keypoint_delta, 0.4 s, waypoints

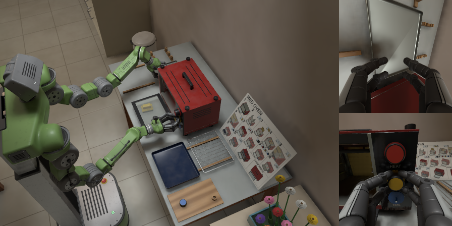R -18 1305 1033, 92 0 38, 38 0 -92, 8, tips 19 -11 144, 18 13 144, -18 13 144, -18 -11 145. L -105 1353 1472, 50 85 20, 78 -53 32, 34, tips 18 25 147, 18 -25 146, -18 -24 146, -18 24 147. Base. Camera 1442, -3 77 64, 100 5 0

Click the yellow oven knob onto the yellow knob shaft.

R497501498504501493498501508t499512495i500482492m502481493r502518492 L504504502496503498503498500t500500500i500500500m500500500r500500500 B501500500
